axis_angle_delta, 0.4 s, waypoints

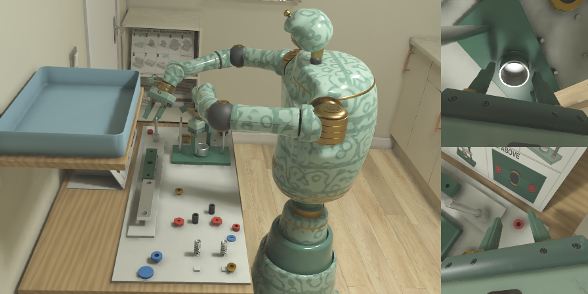R 614 -282 80, 43 44 -79, 71 -70 0, 48. L 410 -110 58, 0 0 -100, -71 -71 0, 68. Base. Camera 474 1469 964, -7 -86 -50, -100 5 7

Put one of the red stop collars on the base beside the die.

right position: 0.0 -0.1 -3.5
left position: -0.9 3.8 3.1; rotation: 0.67 0.65 -0.36 3.4; gripper: 4.8
base: 0.0 0.0 0.0
